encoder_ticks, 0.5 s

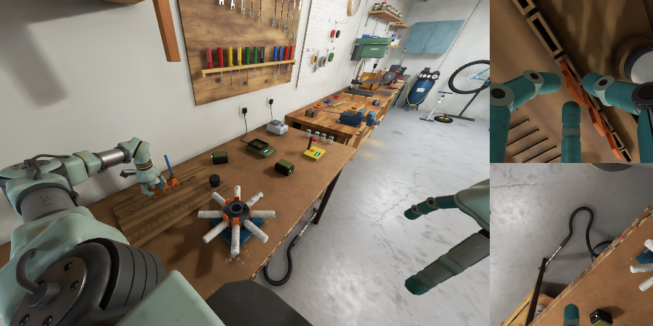R joints 110 32 -73 117 -110 133 133, 365 -115 374, 0 0 -100, 0 100 0, 142, tips 0 -82 147, 71 41 147, -71 41 147. L joints 109 98 -124 77 -121 85 40, 267 734 70, 2 12 -99, 13 98 12, 24, tips 0 20 146, 17 -10 146, -17 -10 146. Torso joints 450. Base. Head 38 36. Camera 94 57 631, 64 49 -59, 61 -79 0
3300,2407,1215,3379,792,3560,3562,142,0,-82,147,71,41,147,-71,41,147,3287,3167,640,2928,677,3012,2502,24,0,20,146,17,-10,146,-17,-10,146,450,0,0,2048,2479,2458

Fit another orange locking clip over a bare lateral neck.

3300,2407,1215,3379,792,3560,3562,142,0,-82,147,71,41,147,-71,41,147,3288,3167,639,2927,678,3011,2502,10,0,13,146,11,-6,147,-11,-7,146,450,0,0,2048,2478,2458
